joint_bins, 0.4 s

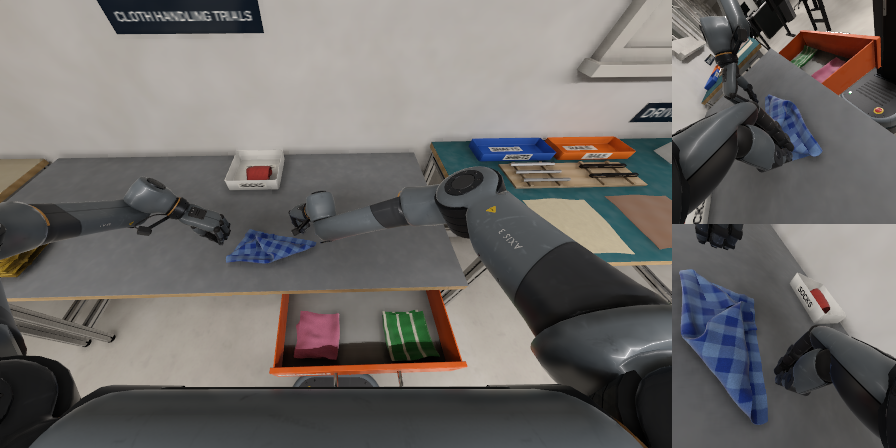R joints 78 18 -110 73 45 -26 68, 597 119 848, -1 0 -100, 76 65 -1, 0, tips 16 43 123, 24 53 125, 6 51 124, -13 51 121. L joints 65 72 -111 63 -16 60 54, 529 377 884, 2 0 -100, 0 100 0, 0, tips 16 -42 123, 24 -52 125, 6 -52 125, -13 -51 121. Torso joints 736. Base. Head 0 52. Camera 125 0 1484, 62 0 -79, 0 -100 0

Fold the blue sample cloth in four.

117 99 141 102 119 91 162 0 128 128 128 128 128 128 128 128 128 128 128 128 128 128 128 129 128 128 128 0 128 128 128 128 128 128 128 128 128 128 128 128 128 128 128 128 128 128
